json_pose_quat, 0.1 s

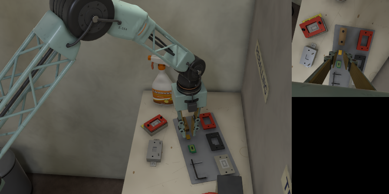R 637 605 53, 0 -1 -100, 95 30 0, 28. Camera 691 -274 1059, -18 72 -67, 98 16 -9
{"arm": {"position": [0.637, 0.605, 0.053], "rotation": [0.001, 0.590, 0.807, -0.003], "gripper": 0.028}}

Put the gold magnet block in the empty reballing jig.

{"arm": {"position": [0.637, 0.604, 0.053], "rotation": [-0.001, 0.590, 0.807, -0.001]}}
